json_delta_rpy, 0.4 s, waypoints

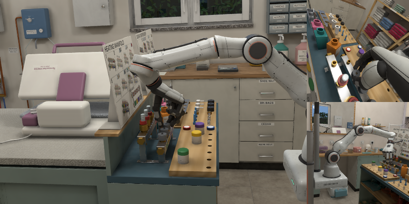R 664 -84 973, 13 -8 -99, -80 -60 -6, 25, tips 21 44 176, 34 89 178, 8 91 177, -14 60 80, -31 59 72. Base. Camera 450 1349 1435, 17 -95 -25, -98 -17 -5

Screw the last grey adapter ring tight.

{"arm": {"position": {"x": 0.5, "y": 0.0, "z": -1.8}, "rotation": {"roll": 0.5, "pitch": 0.3, "yaw": -10.3}, "grip": 0.07, "thumb": {"thumb_x": 1.3, "thumb_y": 11.1, "thumb_z": -2.9}, "index": {"index_x": -1.3, "index_y": -5.8, "index_z": -1.9}, "middle": {"middle_x": 0.0, "middle_y": -4.3, "middle_z": -0.9}, "ring": {"ring_x": -0.2, "ring_y": 0.4, "ring_z": -0.1}, "little": {"little_x": 0.6, "little_y": 0.0, "little_z": -0.2}}, "base": {"forward": 0.1, "left": -0.1, "turn_left": 0.0}}
